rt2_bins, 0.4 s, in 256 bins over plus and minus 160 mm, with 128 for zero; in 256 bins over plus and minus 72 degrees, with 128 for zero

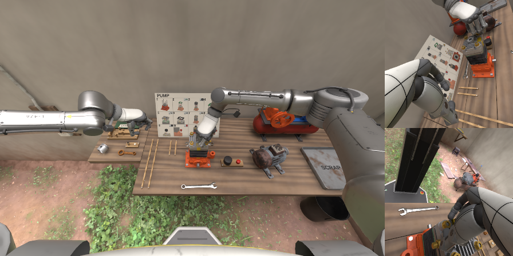R 530 -65 218, 1 0 -100, -76 65 0, 11, tips 17 32 122, 18 70 123, 7 47 80, -11 43 71. L 550 236 278, 0 0 -100, -61 79 0, 13, tips 16 -30 122, 18 -72 123, 7 -47 80, -11 -43 71. Base. Head 0 49. Camera 135 3 781, 66 0 -75, 0 -100 0

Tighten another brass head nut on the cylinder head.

0 127 127 128 127 128 135 229 128 128 128 128 128 128 128 128 128 128 128 128 128 127 128 128 128 128 221 128 128 128 128 128 128 128 128 128 128 128 128 128 128 128 128 128
